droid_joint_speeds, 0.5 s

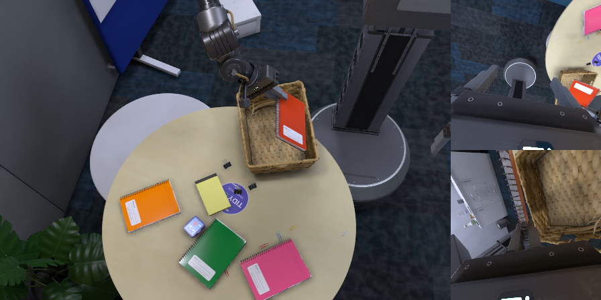R joints 47 89 -75 120 -49 27 -66, 290 -374 946, -7 70 -71, 8 -71 -70, 11. L joints 130 -3 -130 94 -46 38 -173, 518 33 1134, 0 0 -100, 0 -100 0, 110. Torso joints 799. Camera 972 -365 1879, -45 -14 -88, -17 98 -6

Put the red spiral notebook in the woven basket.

[0.01, -0.01, 0.01, -0.07, -0.20, 0.08, -0.28, 1.00, 0.00, 0.00, 0.00, 0.00, 0.00, 0.00, 0.00, 0.00, 0.000]
